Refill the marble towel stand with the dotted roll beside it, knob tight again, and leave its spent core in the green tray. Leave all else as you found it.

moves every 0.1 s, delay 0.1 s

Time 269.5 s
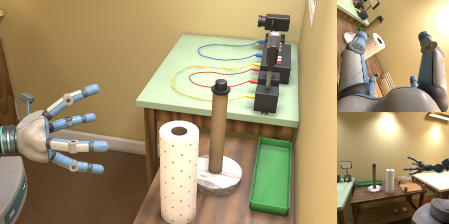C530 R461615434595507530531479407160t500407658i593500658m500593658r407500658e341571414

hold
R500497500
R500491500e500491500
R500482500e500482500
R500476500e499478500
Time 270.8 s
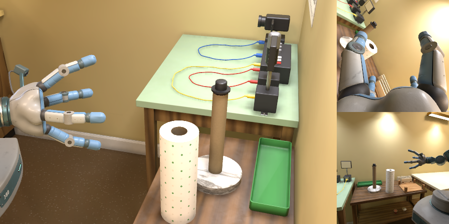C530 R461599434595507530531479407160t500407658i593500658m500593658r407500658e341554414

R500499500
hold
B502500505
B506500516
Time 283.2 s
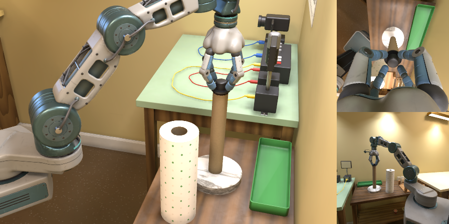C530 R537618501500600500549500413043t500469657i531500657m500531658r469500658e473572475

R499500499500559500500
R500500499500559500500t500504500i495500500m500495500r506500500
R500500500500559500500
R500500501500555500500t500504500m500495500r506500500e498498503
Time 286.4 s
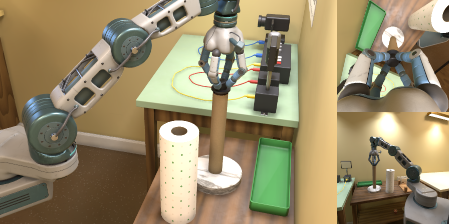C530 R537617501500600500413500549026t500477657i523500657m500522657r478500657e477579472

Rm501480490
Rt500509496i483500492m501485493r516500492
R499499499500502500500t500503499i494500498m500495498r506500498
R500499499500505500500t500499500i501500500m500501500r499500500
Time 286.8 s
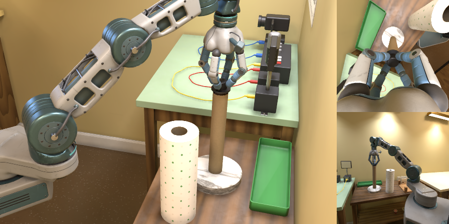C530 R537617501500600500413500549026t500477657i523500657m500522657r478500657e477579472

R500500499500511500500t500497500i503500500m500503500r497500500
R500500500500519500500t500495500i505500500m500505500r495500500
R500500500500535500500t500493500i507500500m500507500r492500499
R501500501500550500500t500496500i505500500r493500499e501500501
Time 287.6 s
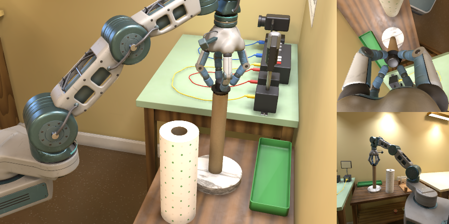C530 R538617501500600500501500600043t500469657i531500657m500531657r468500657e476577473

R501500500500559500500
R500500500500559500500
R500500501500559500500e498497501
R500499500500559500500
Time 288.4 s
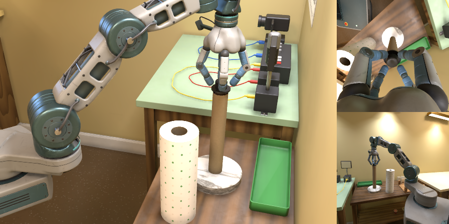C530 R538617501500600500598500481043t500469658i531500657m500531657r468500657e475574474

R500500499500559500500
R499500500500559500500e497497501
R500499501500559499500
R500500500500559500500
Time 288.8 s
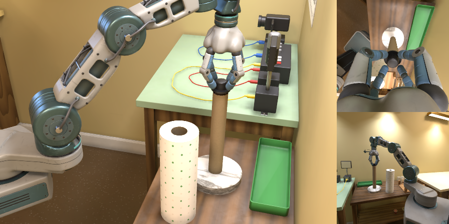C530 R538617501500600500549500413043t500469658i531500657m500531657r468500657e474572475

R500500500500559500500
R500500500500559500500t500506500i495500500m500495500r505500500e498497501
R500499500500559500500
R500500499500555500500t500506500m500495500r505500500
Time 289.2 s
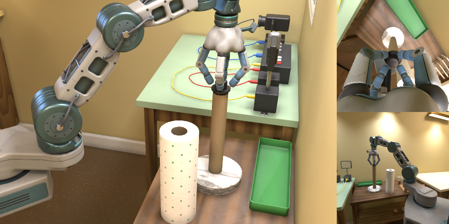C530 R538617501500600500475500403041t500470658i530500657m500530657r469500657e473571476

R500500501500531500500t500506500i495500500m500495500r505500500
R500500501500502500500t500506500i495500500m500495500r505500500
R500500499500472500500t500506500i495500500m500500499r505500500
R500500500499450499500t500502499i499500500m500498499r501500500
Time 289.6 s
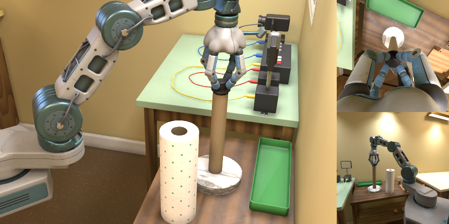C530 R538617501500600501439500421029t500478659i524500658m500526658r476500658e472570477

R500500500500441499500t500507496i492500496m500489495r508500496e503504494
R500500499500439500500t500512494i484500492m500481492r516500492
R500500499500439500500t500515492i479500489m500475489r522500489
R500500499500439500500m500477489
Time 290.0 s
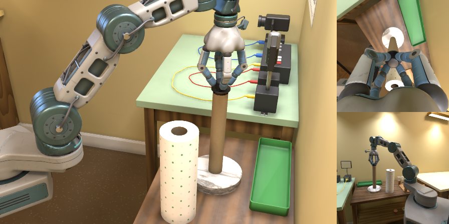C530 R538617502500600500519500402027t500479658i522500657m500525657r477500657e473571476

R501500499500439500500i481500490
R501500499500440500500e505507496
R502500499500440500500
R502500499500439500500
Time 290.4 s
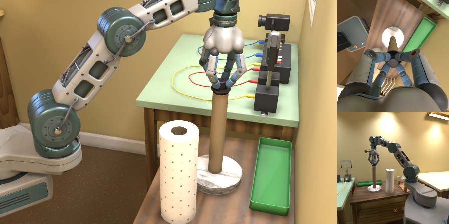C530 R537617501500600500588500453026t500480657i522500657m500525657r477500657e474573474

R501500500500439500500
R501500500500440500500
R502500500500440500500e505507500
R502500501500439500500
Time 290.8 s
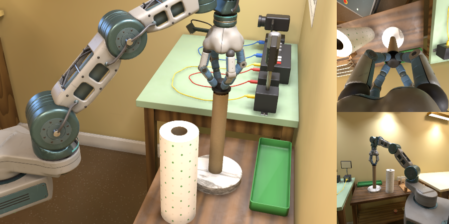C530 R537617501500600500592500539026t500480657i522500657m500525657r477500657e474574473

R502500501500439500500
R501500501500439500500
R501500501500439500500
R501500501500440500500e504506500
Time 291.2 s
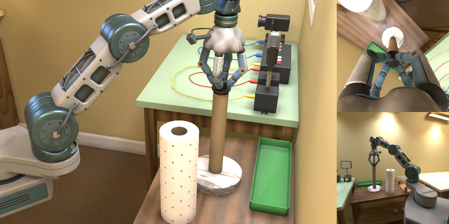C530 R538617501500600500527500596026t500480657i522500657m500525657r477500657e476576473

R501500502500440500500
R501500502500439499500
R500500502500439499500
R500499503500443500500
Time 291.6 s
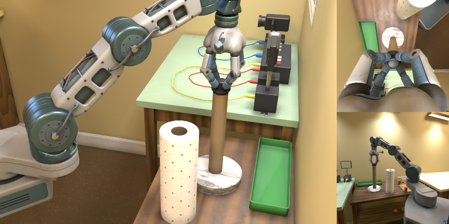C530 R538617500500600500442500582026t500480657i522500657m500525657r477500657e477578473

R500499503499464500500
R499500502500486499500
R499500502
R499500502500500500500
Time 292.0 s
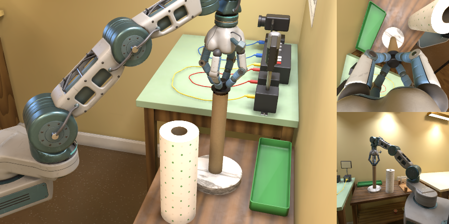C530 R538617501500600500413500549026t500480657i522500657m500525657r477500657e477578473

hold
hold
R499500502500503500500t500510495i486501493m499483492r516501492
R499500502500505500500t500504499i495500498m500494498r506500498
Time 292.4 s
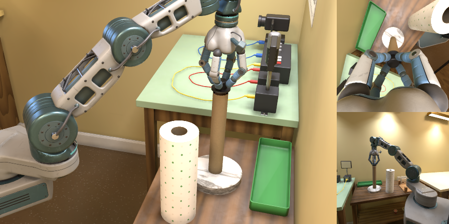C530 R538617501500600500413500549026t500480657i522500657m500525657r477500657e477578473

R499500502500511500500t500499500i501500500m500501500r499500500
R499500502500519500500t500497500i503500500m500503500r497500500
R499500503500536500500t500495500i505500500m500505500r495500500
R499500502500551500500t500491500i508500500m500508500r492500500e499498501
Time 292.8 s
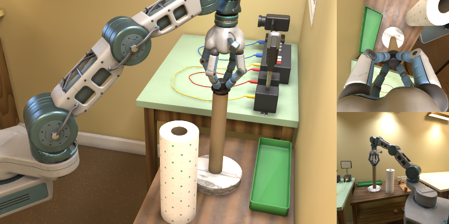C530 R538617501500600500426500567031t500476658i525500657m500527658r475500657e477578473

R500499500500558500500t500491499i508500500m500504500r495500500
R500500499500559500500i504500500m500501500
R500500500500560500500t500499500i501500500
R499500501500560500500i499500500e499498501
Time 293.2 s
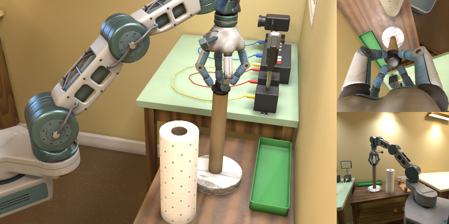C530 R538617501500600500500500600046t500467657i532500657m500532658r469500657e476576473

R500499500500559500500
R500500499500559500500t500501500
R500500500500559500500
R500500500500559500500
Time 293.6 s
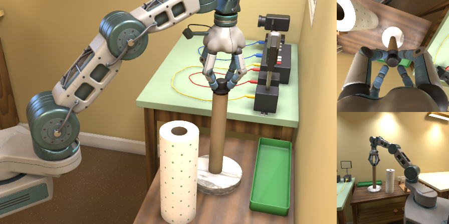C530 R538617501500600500577500564044t500468658i531500657m500531658r469500657e475575474

R500500500501559500500
R500500500501559500500e499497501
R500500500500559500500
R500500499500559500500
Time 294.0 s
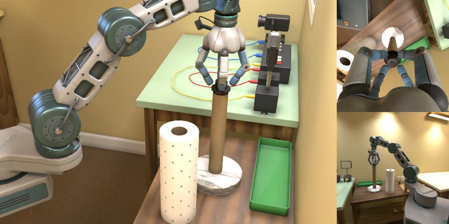C530 R538617501500600500598500482044t500469657i531500657m500531658r469500657e474573475

R500500500500560500500
R499499501500559500500
R500499500500559500500e499498502
R500500500500559500500
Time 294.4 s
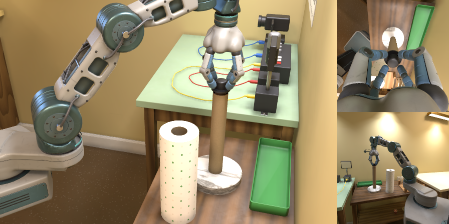C530 R538617501500600500558500419044t500469657i531500657m500531658r469500657e473571476

R500500500500559500500
R500500501500559500500t500505500i496500500m500494500r505500500
R500500501500559500500e498497503
R500500499500555500500t500505500i496500500m500494500r505500500
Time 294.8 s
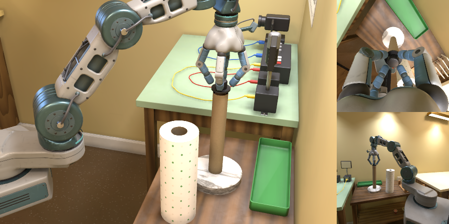C530 R538617501500600500465500406039t500471658i530500657m500529658r471500657e472570478

R500500499499531500500t500505500i496500500m500494500r505500500
R500500501499502500500t500505500i496500500m500494500r505500500
R500500501500472500500t500505500i496500500m500499499r505500500
R500500499500451500500t500501500i495500500m500499499r502500500
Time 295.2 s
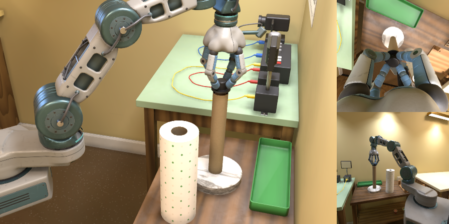C530 R538617501500600500439500421029t500477658i526500657m500525659r476500658e472569479

R500500500500441500500t500504498i495500498m500491496r506500497e502504494
R500500500500439500500t500509495i488500494m500482493r514500493
R501500500501439500500t500514493i481500490m500475488r521500489
R501500500501440500500t500514493i480500490r521500489
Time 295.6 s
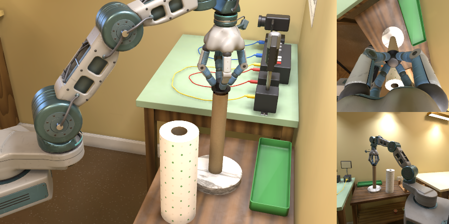C530 R537617501500600500519500402027t500478657i524500657m500524658r478500657e472570477

R501500500500440500500
R501499500500439500500e504506496
R501499501500439500500
R501500501501440500500
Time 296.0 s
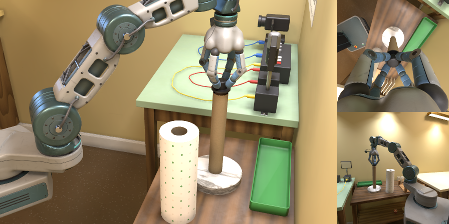C530 R537617501500600499589500454026t500478657i523500657m500523658r478500657e473572475

R501500501501440500500
R501499501500439500500e504507498
R501499501500439500500
R501500501500440500500
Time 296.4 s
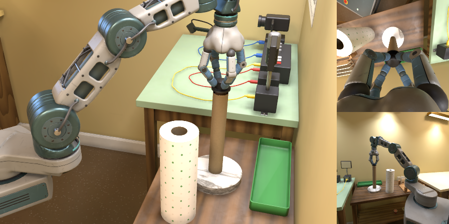C530 R538617501500600500592500540026t500478657i523500657m500523658r478500657e474573474

R500499502500440500500
R500499502500440500500
R500499502500439500500e504506500
R500499502500439500500
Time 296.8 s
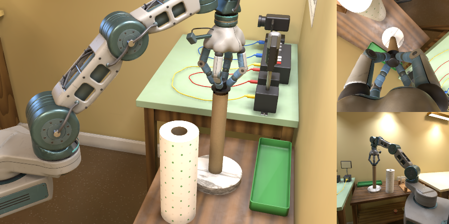C530 R538617501500600500528500596026t500478657i523500657m500523658r478500657e475575473

R500499501500440500500
R500499501500440500500
R499499501500439499500e503505499
R499499501500439499500
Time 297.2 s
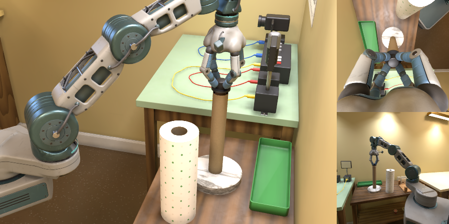C530 R538617501500600500443500582026t500478657i523500657m500523658r478500657e476577473

R499500500500440500500
R500500501500444500500
R500499501500464500500
R500498500
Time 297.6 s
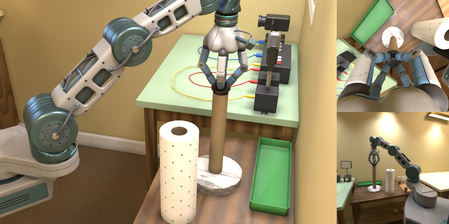C530 R538617501500600500401500513026t500478657i523500657m500523658r478500657e477578473

R500498500500498500500
Rt500511495i484500492m499480491r518500491
Rt500508497i487501494m499483493r515501493
R500500500m499483492
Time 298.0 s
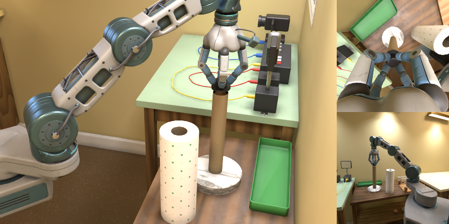C530 R538616501500600500400500508026t500478657i523500657m500524658r478500657e477579473

R500499500m499482492
R499491500500501500500t500509496m499483492
R497483502500503500500
R488487509500511500500e491488505
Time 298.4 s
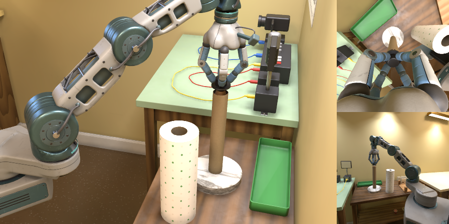C530 R537614501500600500400500509027t500478657i524500657m500524658r478500657e477578474

R478499516500521500500
R468513523500533500500i485501493m499481491r516501492
R463527529500542500500t500511495i483501492m499479490r518501491
R466542532500545501500t500512495i481501491m499477489r520501490
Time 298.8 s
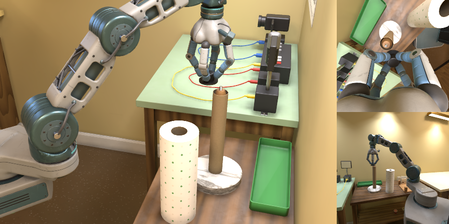C530 R527616509500600500410500544026t500478657i524500657m500524658r478500657e470572474

R473552530499544501500t500513494i480501490m499476488r521501489e482494505
R481558525499542500500i480501490m499477488r521501489e490499508
R484561524499538500500i480501490m499477488r521501489
R487563519500535500500i480501490m499477488r521501489
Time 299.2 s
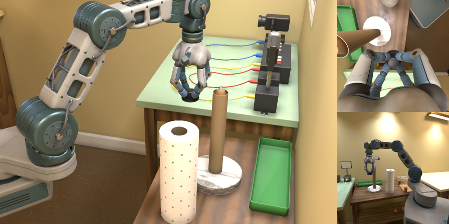C530 R517638521500600498454501589026t500478657i523500657m500523658r478500657e462569475

R489564517501533500500i480501490m499477488r521501489
R490565516501531500500i480501490m499477488r521501489
R491565515501529499500i480501490m499477488r521501489
R493559513501525499500i480501490m499477488r521501489
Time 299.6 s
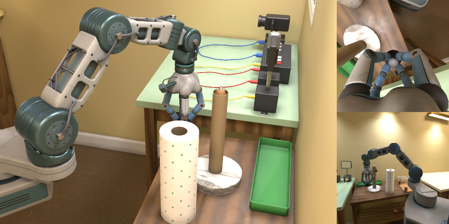C530 R512666528499600498500502600026t500478657i523500657m500523658r478500657e464574481

R494551510502521499500i480501490m499477488r521501489
R496538507502515500500i480501490m499477488r521501489e507518508
R497526505501509500500i480501490m499477488r521501489
R499518503501505500500i480501490m499477488r521501489
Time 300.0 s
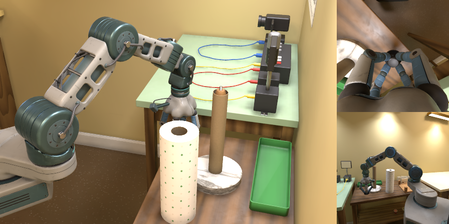C530 R510685532500600499528501596026t500478657i523500657m500523658r478500657e467582487

R499516502501504500500t500510495i483501491m499480490r518501491
R500516501501503500500t500508496i486501493m498483492r514501493
R500516501500502500500i486501493m498483492r515501493
R500516501i486501494m498483492r515501493
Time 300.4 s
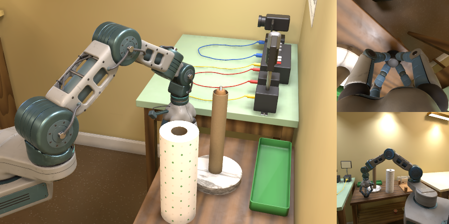C530 R509692533500600500533500594026t500478657i524500657m500523658r478500657e469586489

R499515500i486501494m498483492r515501493
R500509500i486501494m498483492r515501493
Ri486501493m498483492r515501493
Rt500510496i484501492m498481491r517501492
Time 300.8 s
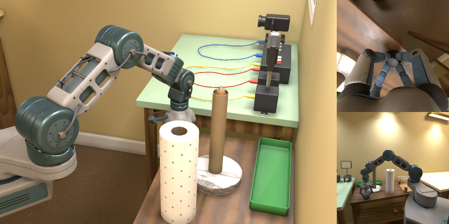C530 R509697533500600500534500594026t500478657i524500657m500523658r478500657e470589491

Rt500512495i482501491m498479490r519501490
Rt500509496i486501493m499483492r515501492
R500501500t500503499i495500498m500494498r505500498
Rt500499500i501500500m500501500r499500500
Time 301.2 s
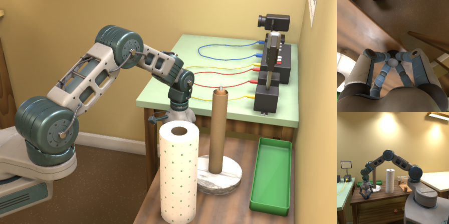C530 R509697533500600500534500594026t500478657i524500657m500523658r478500657e470589491

Rt500497500i503500500m500503500r497500500
Rt500495500i505500500m500505500r495500500
Rt500487500i512500500m500513499r487500500
Rt500489500i510500500m500511499
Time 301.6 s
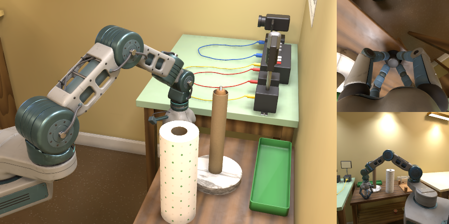C530 R509697533500600500534500594035t500473657i528500657m500527658r474500657e470589491

Rt500493500i506500500m500507499r492500500
Rt500499500m500501500
hold
hold
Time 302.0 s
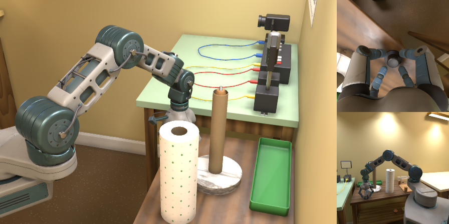C530 R509697533500600500534500594053t500464657i536500657m500536657r464500657e470589491

R500499500
R500496500
R500488500
R501478500500501499500t500499500i501500500m500501500
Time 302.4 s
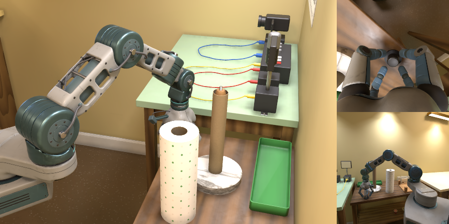C530 R509696533500600500534500594052t500465657i536500657m500535657r464500657e470588491

R508466501499505496500
R517457502498511493500
R528452504497517489500
R536451504497521485500
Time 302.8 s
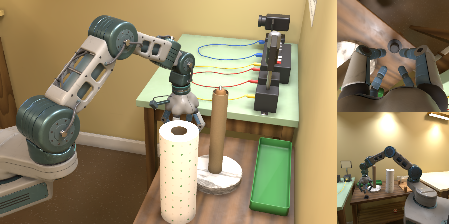C530 R515680534507600498544499590053t500464657i537500657m500536658r464500657e466582489

R538451506497522482500
R539450506497522480500
R539450507496522478500
R538450507495521476500t500493500i506500500m500507500r493500500
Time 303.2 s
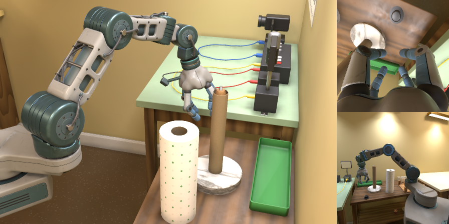C530 R532659535530595489568487572054t500464657i537500657m500536658r464500657e463578495

R534452507492518474500t500481500i518500500m500519500r481500500
R530454506489515472500t500480500i520500500m500520500r480500500
R521460505484511473500i515500500
R512468503478507475500e488523562
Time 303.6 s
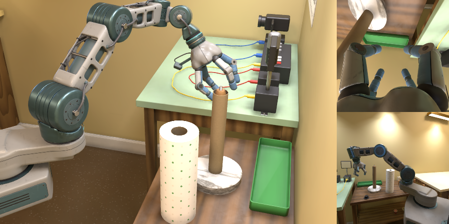C530 R546639537556577469575467557089t500445657i553500657m500553658r447500657e461580514

R502478500472503480500e484522556
R494485496468499485500e482518547
R486493488463495491500e478509535
R479501480458493498500e474504527
